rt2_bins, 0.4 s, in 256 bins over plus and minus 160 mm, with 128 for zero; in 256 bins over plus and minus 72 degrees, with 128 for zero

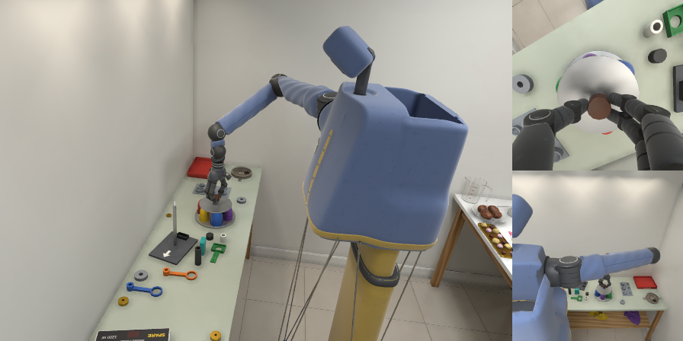R 550 -530 913, 0 0 -100, 59 81 0, 28, tips 0 -25 176, 15 25 178, -15 25 178. Base. Camera 407 1218 1979, -3 -89 -46, -100 -1 8

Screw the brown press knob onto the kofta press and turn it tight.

0 128 128 128 128 128 103 233 128 128 128 128 128 128 128 128 128 128 128 128
